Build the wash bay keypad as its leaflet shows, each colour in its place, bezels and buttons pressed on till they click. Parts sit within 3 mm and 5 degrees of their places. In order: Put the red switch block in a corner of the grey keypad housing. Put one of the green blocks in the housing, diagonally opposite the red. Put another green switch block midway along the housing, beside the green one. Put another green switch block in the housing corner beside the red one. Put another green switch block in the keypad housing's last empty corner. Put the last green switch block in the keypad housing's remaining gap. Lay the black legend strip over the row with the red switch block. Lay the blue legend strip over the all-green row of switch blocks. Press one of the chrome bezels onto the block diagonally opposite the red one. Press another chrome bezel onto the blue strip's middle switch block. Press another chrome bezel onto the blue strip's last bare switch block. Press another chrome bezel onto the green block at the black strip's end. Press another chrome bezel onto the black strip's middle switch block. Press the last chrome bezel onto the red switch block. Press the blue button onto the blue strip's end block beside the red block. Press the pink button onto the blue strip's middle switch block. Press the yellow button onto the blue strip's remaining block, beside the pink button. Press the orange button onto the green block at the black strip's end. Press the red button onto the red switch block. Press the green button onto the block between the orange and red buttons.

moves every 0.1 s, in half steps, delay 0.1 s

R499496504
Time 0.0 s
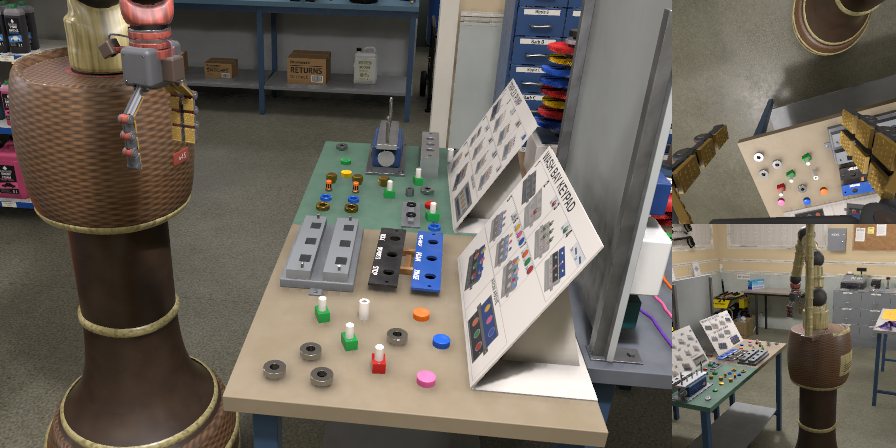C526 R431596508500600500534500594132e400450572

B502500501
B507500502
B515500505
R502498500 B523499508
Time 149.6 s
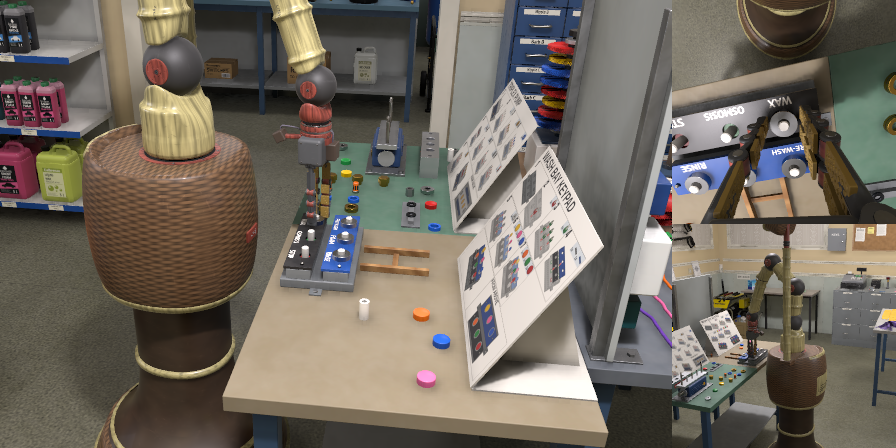C526 R493653579501600500527500596041e448491596

R500478500
R500480498
hold
hold
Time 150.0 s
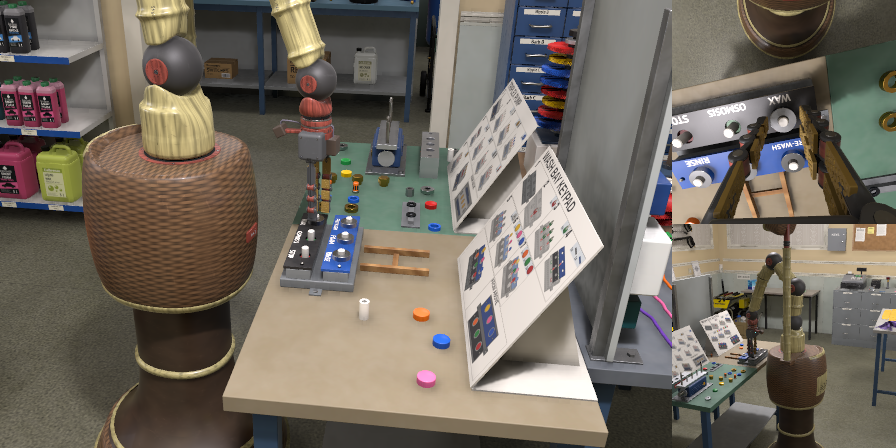C526 R493650579501600500527500596041e446489597

R498498500500500502479
hold
R498498500500500500500
hold
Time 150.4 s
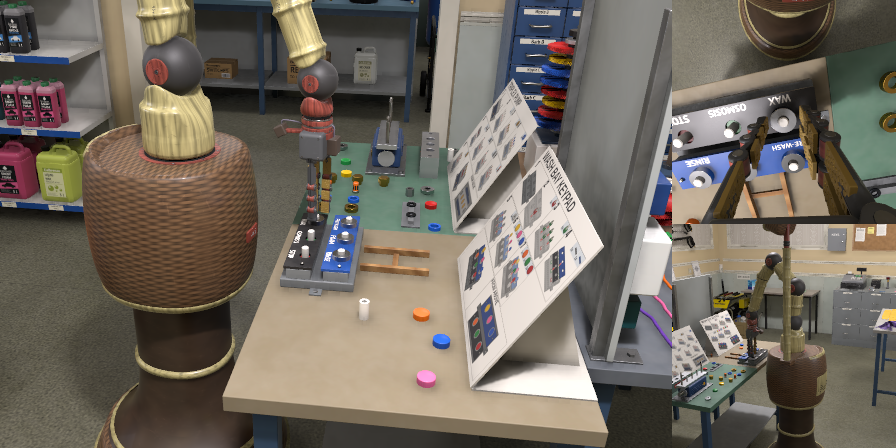C526 R493650579500600499527501596039e446489597

hold
hold
R498498500
R498504500
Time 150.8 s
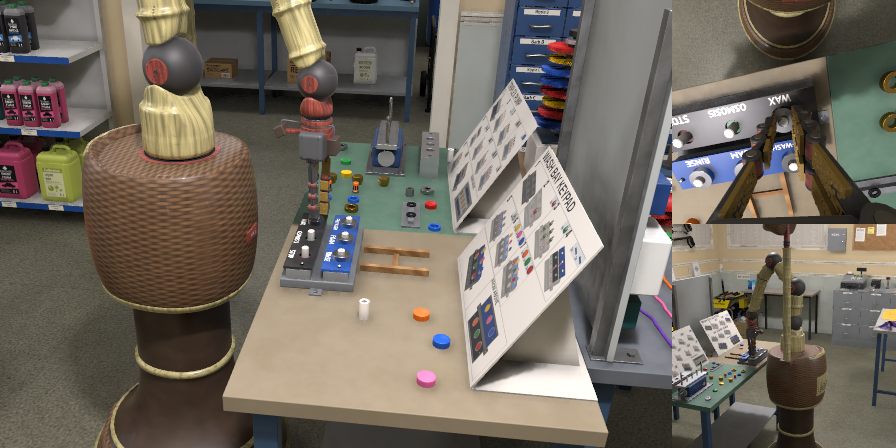C526 R493650579500600500527500596020e446489597

R498512500
R498516500
R498514500
R498516500
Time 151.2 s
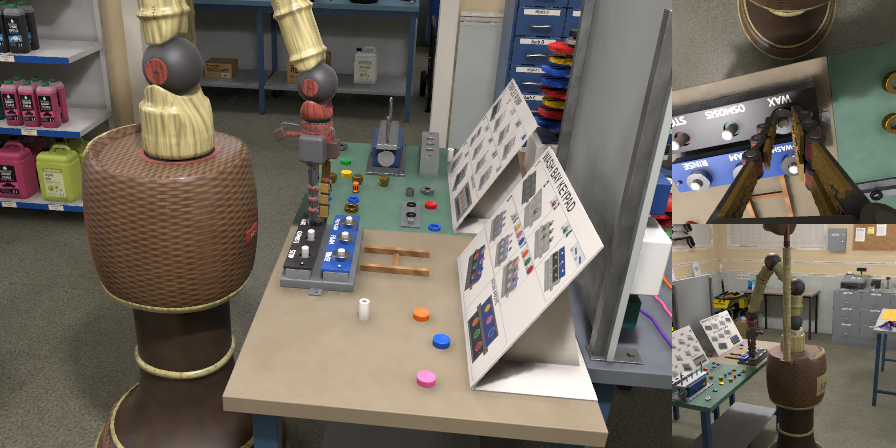C526 R493652579500600500527500596020e448490597

R498520500
hold
hold
R498504500
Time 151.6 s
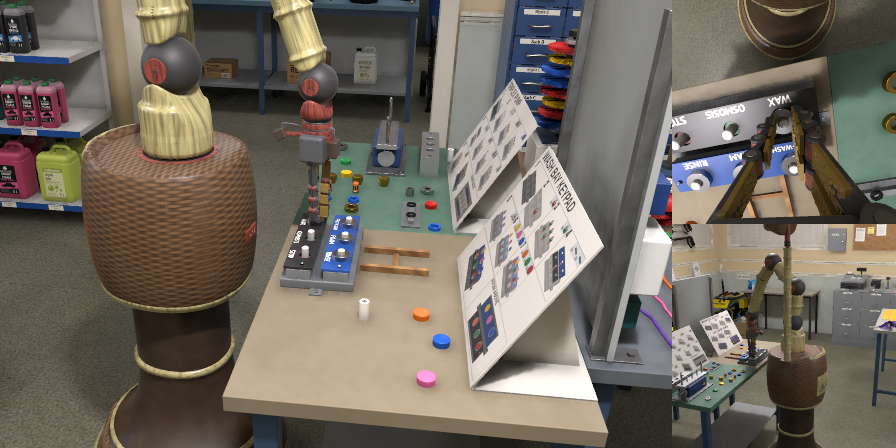C526 R493652579500600499527501596020e449491597

R498490500502500499523
R496488499
hold
R494494500
